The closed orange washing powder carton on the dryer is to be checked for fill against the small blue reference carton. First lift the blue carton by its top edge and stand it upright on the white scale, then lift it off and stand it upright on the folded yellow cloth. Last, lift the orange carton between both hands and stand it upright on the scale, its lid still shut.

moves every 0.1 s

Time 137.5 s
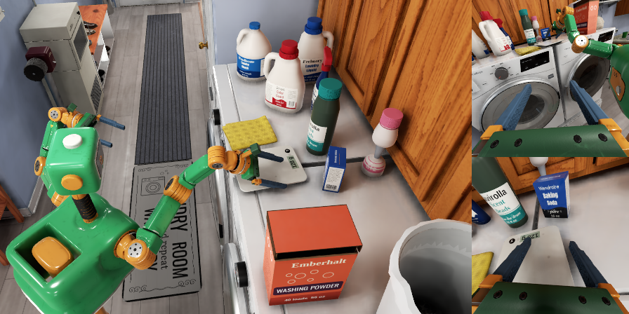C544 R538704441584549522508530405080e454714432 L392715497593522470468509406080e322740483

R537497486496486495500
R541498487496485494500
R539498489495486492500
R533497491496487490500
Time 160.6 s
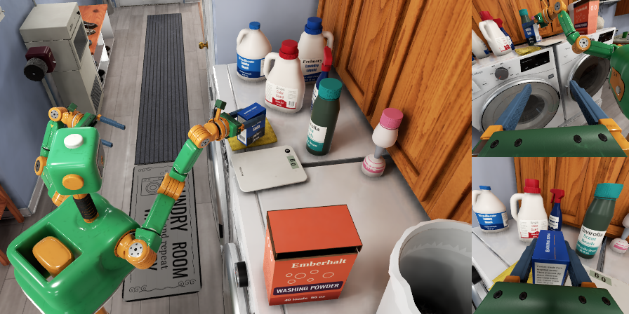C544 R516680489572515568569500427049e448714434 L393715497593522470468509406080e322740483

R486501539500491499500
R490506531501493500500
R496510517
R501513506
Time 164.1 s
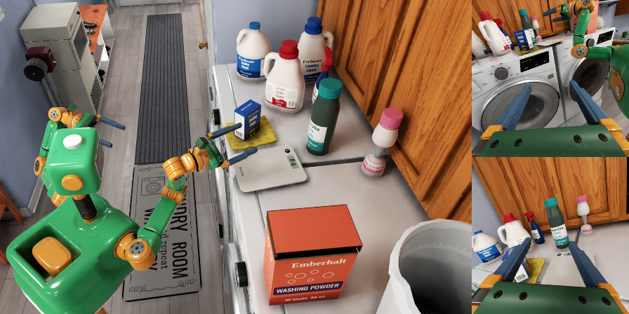C544 R508674447586498552548540422080e449722436 L392715496593522470468509406080e322740483

R504507440515511506500
R503506440515510505500
R502505440515510505500
R500504440515509505500
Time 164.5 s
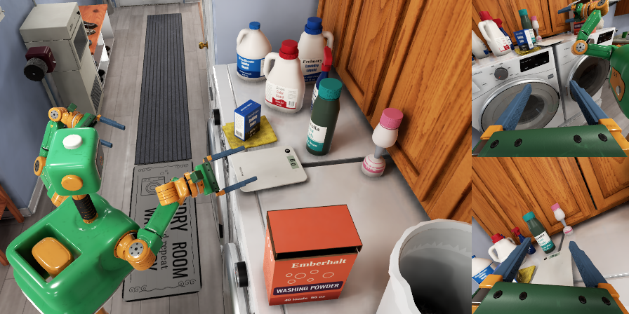C544 R509676422592494539535560428080e452718434 L393715496593522470468509406080e322740483

R498504439515509505500e504476489
R497504440515509505500e499471486
R497504440515509505500e495468484
R498504440515509505500e491465481
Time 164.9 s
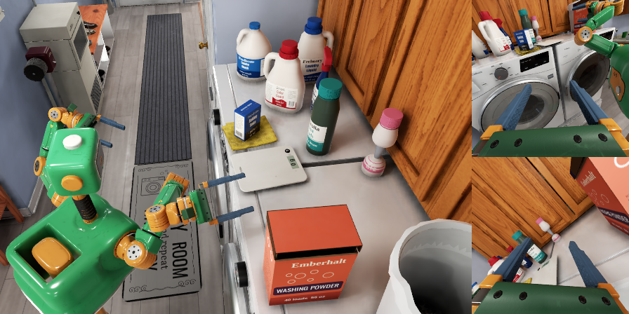C544 R507677397596492528524577441080e453706427 L392715496593522470468509406080e322740483

R498505440515508505500e487463477
R498505440515509505500e485465473
R497505441514509505500e487469470
R497504441514509505500e489473466
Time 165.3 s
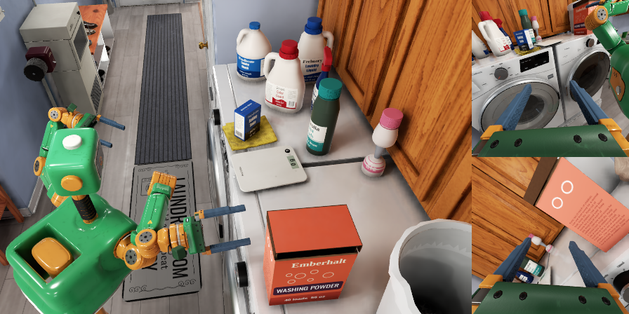C544 R505679372598493516513589457080e447690415 L392715496593522470468509406080e322740483

R497504440515509505500e494478463
R498505439516509505500
R499505440515509504500
R504507441515507504500e510495459
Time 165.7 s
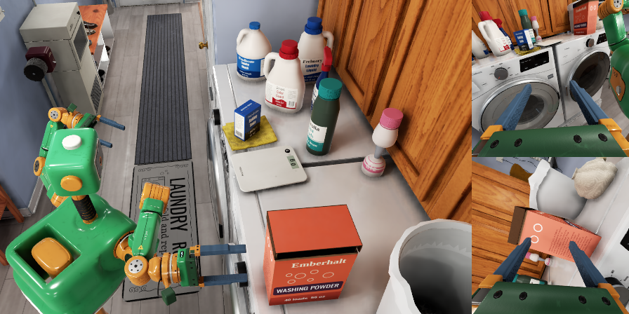C544 R504681347600497504504597478080e446682398 L392715496593522470468509406080e322740483

R510510444515505504500
R523516455514501503500
R533519467512498501500e523512464
R533518480508497500500e527516474
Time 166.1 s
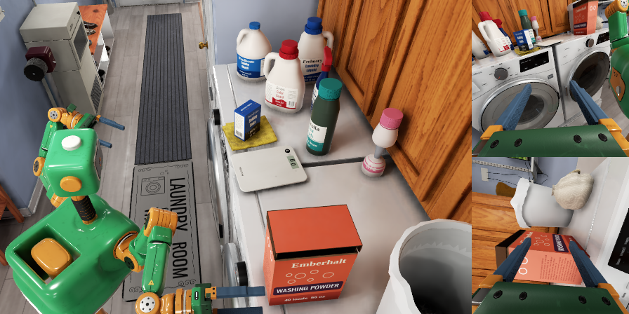C544 R515688330600500507500600497080e453684379 L392715496593522470468509406080e322740483

R526514490505497500500e521515484
R514507497e512509492
R503502500501500500500
hold
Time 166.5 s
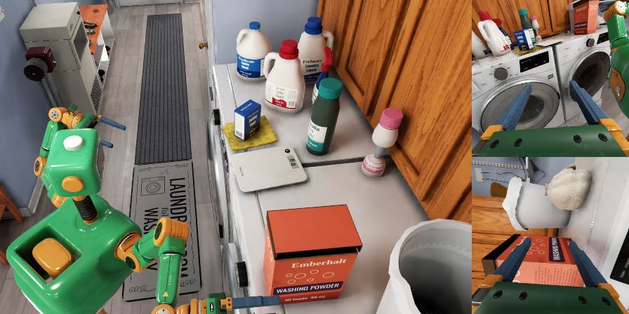C544 R521691329600500509500600500080e458688375 L393715496593522470468509406080e322740483

hold
hold
hold
hold
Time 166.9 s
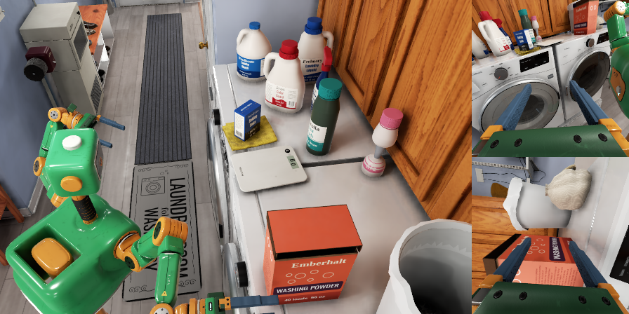C544 R520691329600500509500600500080e458688375 L393715496593522470468509406080e322740483

hold
hold
R499500500
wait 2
R510500504500497500500 L506499497498499501500
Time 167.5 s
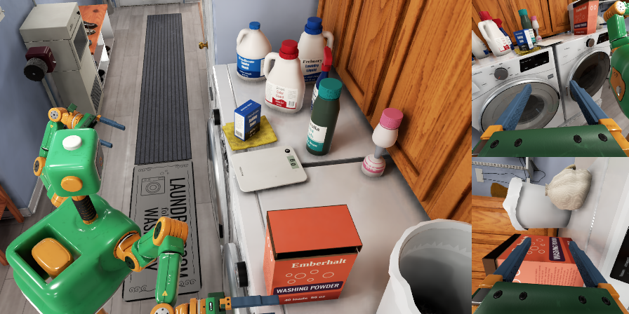C544 R521691329600500510500600500080e458688375 L393715496593522470468509406080e322740483

R522500508500493500500e510508494 L515497495495499502500
R532500511500491500500e515514490 L525495492492498504500
R538501512500489500500e516518487 L533494489490497505500
R540501513500489499500e515520482 L537493488489497505500
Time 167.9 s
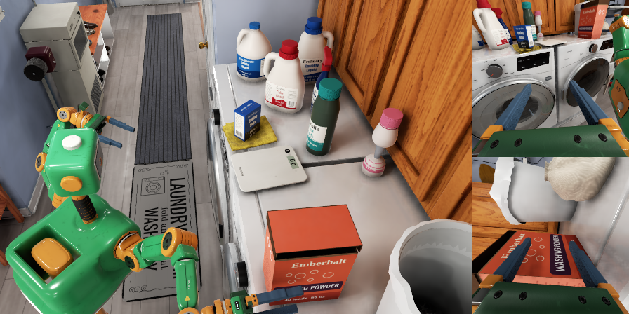C544 R535691335597501524499600500080e464693371 L405713492592525471471495404080e324737486

R538500514500489499500e511520479 L538492488488497505500
R530499514500490499500 L537492487488497505500
R520498515500493499500 L536492486488496504500
R507498516500496499500 L534492485487496504500
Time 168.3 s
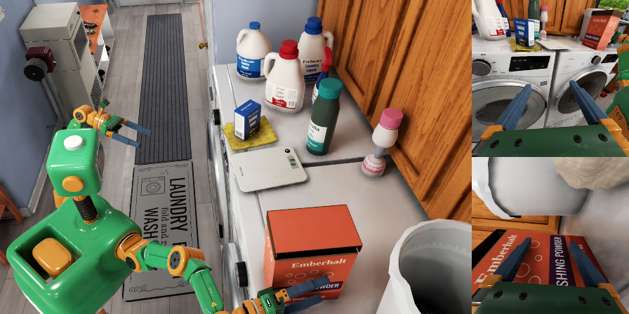C544 R548691342593500537500600500080e467701363 L422710486592527470477476406080e336735492

R497499518 L533492485486497504500
R493499522 L533492485486497503500
R492500526 L533492485487497503500
R492500527 L531492484486497503500
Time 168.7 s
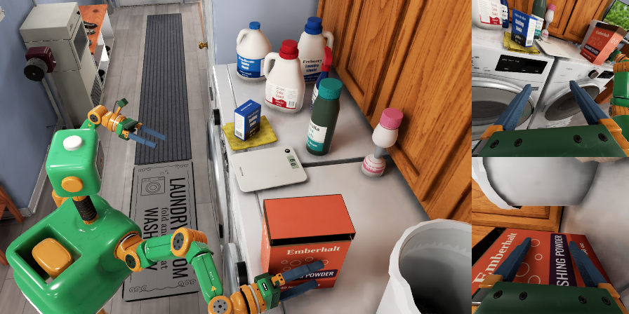C544 R546691351593499537501600500080e468697374 L437707479591528469483456412080e348730496

R493500526500499501500 L530492483486497502500
R492500525 L528492482486497501500
R490501524 L527492480486497501500
R490500524500498500500 L525492481486497501500
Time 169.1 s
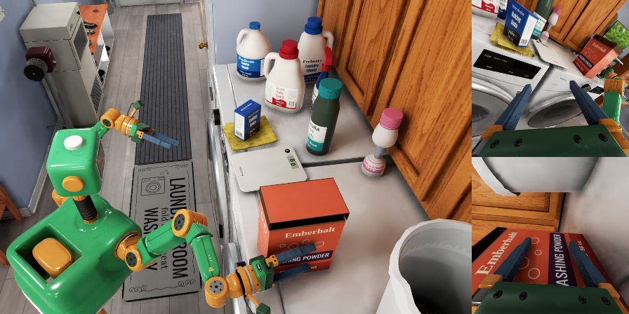C544 R543691362593500537500600500080e468694386 L450704471591524468489439422080e359726496

R490500524 L523493483487497500500
R490500523 L517494487490498500500
R491500520 L511496492493499500500
R494499512 L504498496
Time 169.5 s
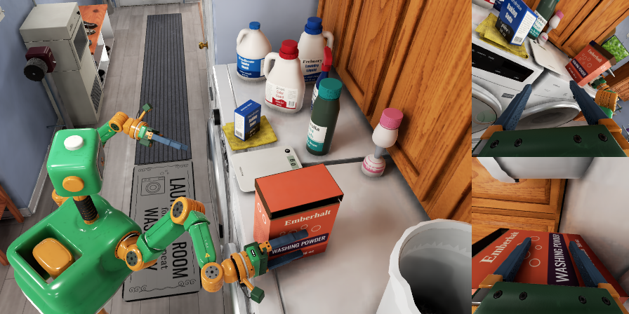C544 R540691371593499538501600500080e466693395 L458702466592521467492429430080e365724495

R496499504 L500499498
hold
R498500499500499500500
hold
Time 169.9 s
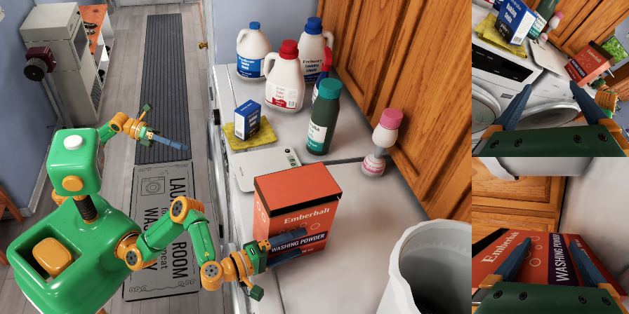C544 R540691371592500539500600500080e466693395 L458702466592521467491429430080e366724495

hold
R497499500 L497500500
R496498501
hold
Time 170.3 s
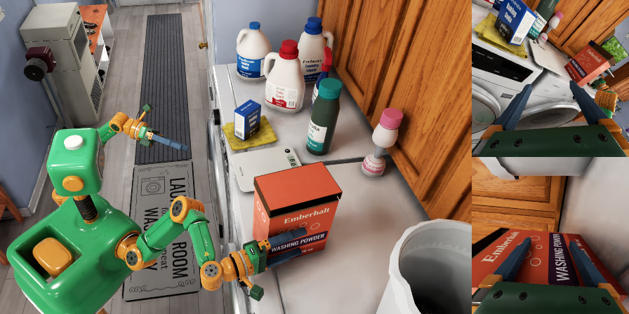C544 R540691372592500539500600500080e465693396 L457702466592521467491429430080e366724495

L497500500
hold
hold
R498499499
Re508509502
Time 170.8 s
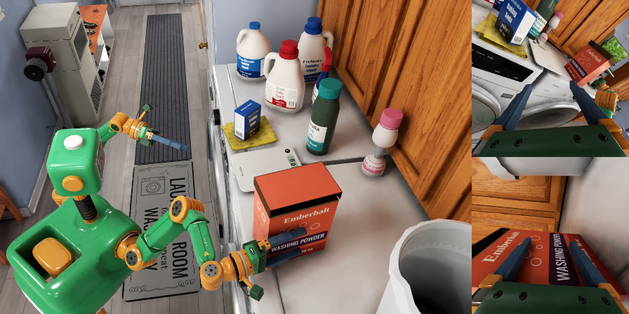C544 R540690371592500539500600500080e465693396 L457702466592521467491429430080e365724495

R498499499e514516504
Re516518503
R500499506500498500500e512515504 L503498496498499499500
R503499515500496500500e507510506 L509495492495498498500
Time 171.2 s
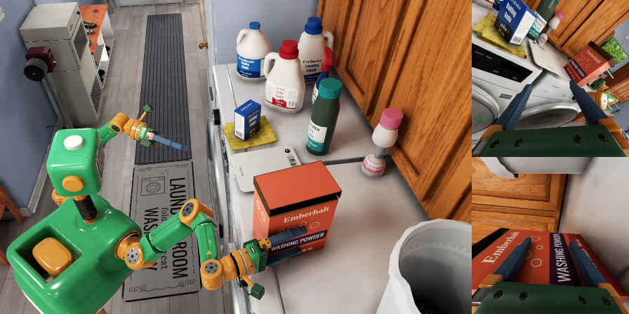C544 R540691373591501541499600499080e471699397 L459701465593519468492427432080e366724495

R502499523501495500500e501505510 L518492486491497497500
R497499527501494500500 L525490482488496496500
R492499528500495500500 L529489479486496496500
R488500526 L529489478485496496500
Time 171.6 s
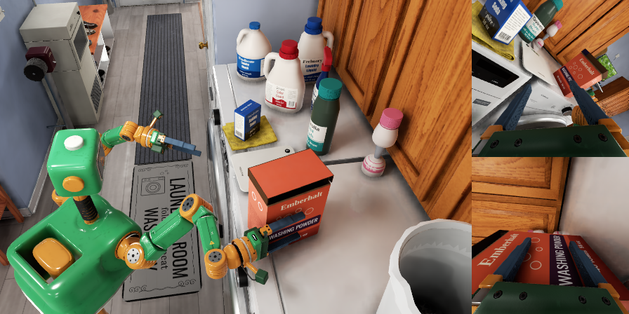C544 R540691385589501547499600500080e470701403 L471697457595510471492417445080e374721492

R485500525 L528490477484496497500
R484499524500500500500 L526491477484497499500
R483499521500502500500 L525492479484498500500
R482500520500504500500 L525493480483498501500
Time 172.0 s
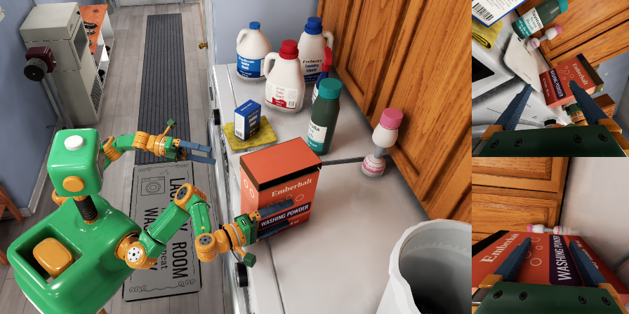C544 R534691394590500544500600500080e465702414 L484694447596503473494406466080e386719485

R481500518500506500500 L524493480483499502500
R482499515500508500500 L523494481484499502500
R484499511500508500500 L522494482485499502500
R486500508500508500500 L522494482485499502500
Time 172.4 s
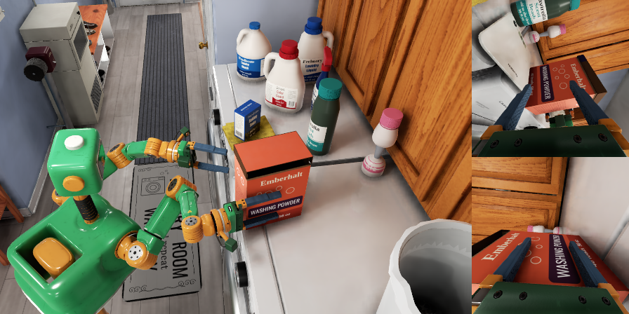C544 R527690401595500532500600500080e457707426 L495691439597501474498401488080e397718475

R488500505499508500500e489517516 L518495484487499502500
R490499505500508500500e492518513 L512497488490499502500
R493499504500505500500e495513509 L505498494
R495499503 L500499499
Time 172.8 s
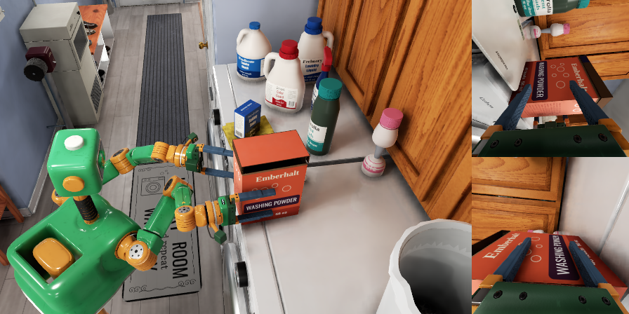C544 R524690402597500523500600500080e452714432 L500690434597501475501400500080e402717468

L498500501499500499500
hold
hold
hold
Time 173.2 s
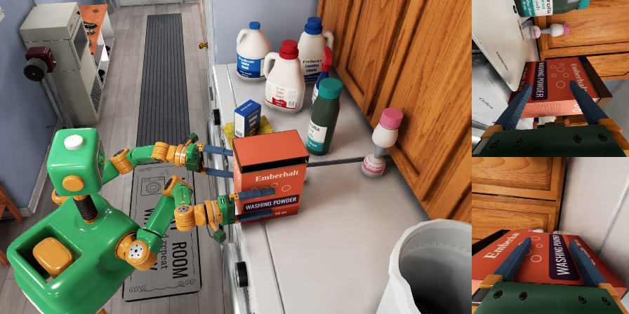C544 R524690403597500523500600500080e452714432 L500690435597500475500400501080e402717468

hold
L500502495500499500500
L502505491e502496494
L503506488500499500500e502494493
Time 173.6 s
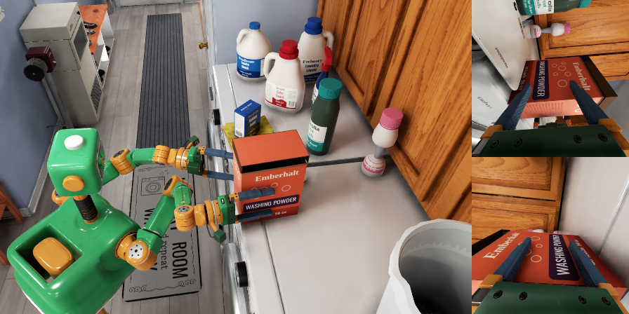C544 R524690403597500523500600500080e452714432 L502692432597500476500400501080e403717466

L503506487500499500500e503495492
L503507488501498500500e503497492
L502506490e502498493
L500503494
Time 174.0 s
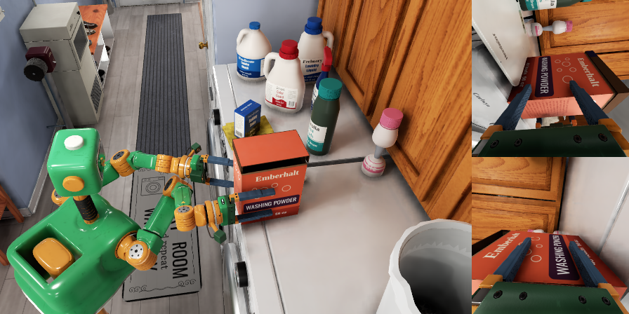C544 R524690402597500523500600500080e452714432 L504694428598500478500400500080e404715463

L498501498
hold
hold
hold
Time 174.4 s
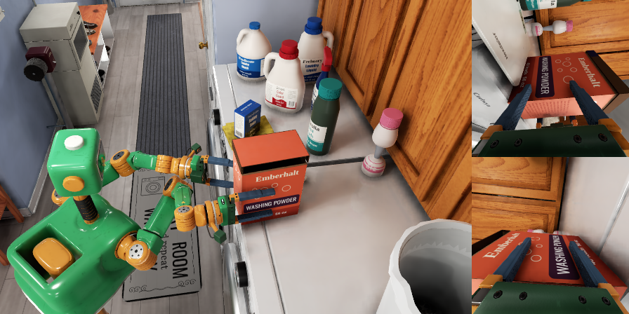C544 R524690402597500523500600500080e452714432 L504694428598500478500400500080e404715463

hold
R497499501 L498500498
R496500503 L499500497
R495500503 L499499496
L498499495
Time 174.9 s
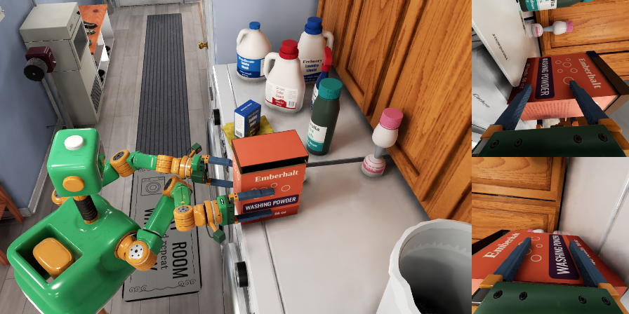C544 R524690403597500523500600500080e452714432 L504694428598500479500400499080e404715462

R496500504 L498499494
R497499504
R496496504 L497495493
R494491503 L495491493
